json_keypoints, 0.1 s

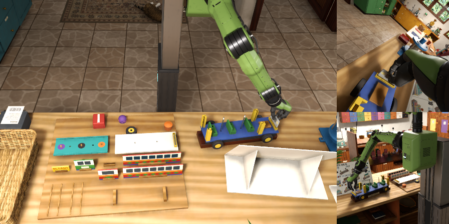R 377 -474 116, 0 0 -100, 98 20 0, 1, tips 15 38 124, 23 54 125, 6 53 125, -10 43 56. Base. Camera -208 -1474 1172, 5 70 -72, 100 -3 4
{"arm": {"points": [376.5, -474.5, 236.0, 366.3, -476.2, 116.0, 386.7, -472.0, 116.0], "thumb": [15.2, 37.8, 123.8], "index": [23.5, 53.8, 125.2], "middle": [5.8, 53.4, 125.0], "ring": [-10.2, 43.1, 56.0]}, "base": [0.0, 0.0, 0.000]}

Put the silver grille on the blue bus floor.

{"arm": {"points": [376.6, -473.9, 235.7, 367.1, -475.6, 115.7, 386.7, -471.8, 115.7], "thumb": [15.6, 45.8, 121.4], "index": [22.4, 48.8, 123.4], "middle": [5.5, 49.1, 122.9], "ring": [-10.2, 43.2, 56.0]}}
